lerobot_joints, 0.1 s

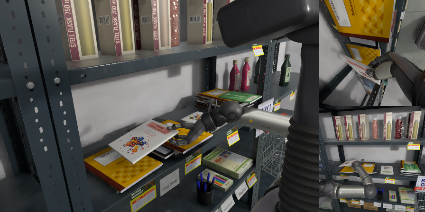R joints 123 93 79 132 100 44 4, 470 -171 143, 77 61 16, 13 10 -99, 4, tips 12 36 104, 17 51 105, 3 55 104, -11 56 101. Torso joints 593. Base. Camera 6 323 459, 68 -66 -32, -71 -70 -5
{"j1.pos": 122.8, "j2.pos": 92.5, "j3.pos": 78.6, "j4.pos": 131.6, "j5.pos": 99.9, "j6.pos": 44.4, "j7.pos": 4.0, "grip.pos": 5, "thumb_x.pos": 12.0, "thumb_y.pos": 36.1, "thumb_z.pos": 103.5, "index_x.pos": 17.0, "index_y.pos": 51.4, "index_z.pos": 105.2, "middle_x.pos": 2.9, "middle_y.pos": 54.6, "middle_z.pos": 104.2, "ring_x.pos": -10.7, "ring_y.pos": 56.4, "ring_z.pos": 101.2, "t1.pos": 593.4, "forward.pos": 0.0, "left.pos": 0.0, "turn_left.pos": 0.0}

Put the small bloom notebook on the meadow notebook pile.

{"j1.pos": 126.4, "j2.pos": 89.3, "j3.pos": 81.7, "j4.pos": 124.3, "j5.pos": 90.5, "j6.pos": 55.9, "j7.pos": 18.0, "grip.pos": 0, "thumb_x.pos": 15.5, "thumb_y.pos": 54.4, "thumb_z.pos": 94.3, "index_x.pos": 16.6, "index_y.pos": 38.5, "index_z.pos": 100.6, "middle_x.pos": 3.1, "middle_y.pos": 51.2, "middle_z.pos": 103.1, "ring_x.pos": -10.3, "ring_y.pos": 56.0, "ring_z.pos": 101.0, "t1.pos": 593.5, "forward.pos": 0.0, "left.pos": -0.2, "turn_left.pos": 0.0}
